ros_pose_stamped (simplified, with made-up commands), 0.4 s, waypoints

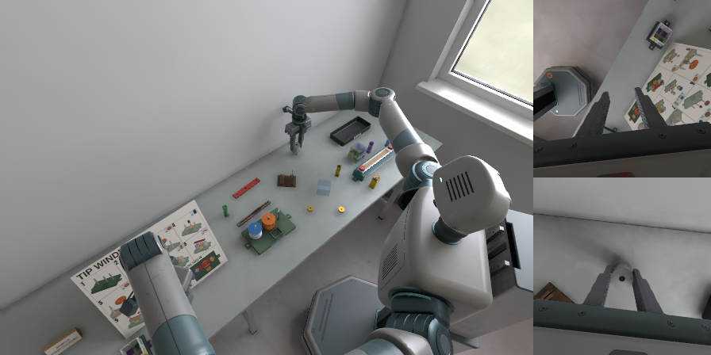R 583 -568 50, 0 0 -100, -53 -85 0, 39. L 640 336 311, -1 0 -100, 99 16 -1, 50. Base. Camera 337 460 1077, 24 -59 -77, -93 -36 -1
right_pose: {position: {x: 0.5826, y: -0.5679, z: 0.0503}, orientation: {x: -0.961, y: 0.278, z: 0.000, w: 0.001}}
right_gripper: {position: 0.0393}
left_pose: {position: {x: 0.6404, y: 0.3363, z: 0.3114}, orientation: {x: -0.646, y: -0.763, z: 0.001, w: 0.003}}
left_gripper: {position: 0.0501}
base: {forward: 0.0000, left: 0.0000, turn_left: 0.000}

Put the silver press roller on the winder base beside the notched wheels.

right_pose: {position: {x: 0.5826, y: -0.5679, z: 0.1303}, orientation: {x: -0.961, y: 0.278, z: -0.001, w: 0.001}}
right_gripper: {position: 0.0334}
left_pose: {position: {x: 0.6396, y: 0.3365, z: 0.3121}, orientation: {x: -0.647, y: -0.762, z: 0.000, w: 0.003}}
base: {forward: 0.0000, left: 0.0001, turn_left: 0.000}
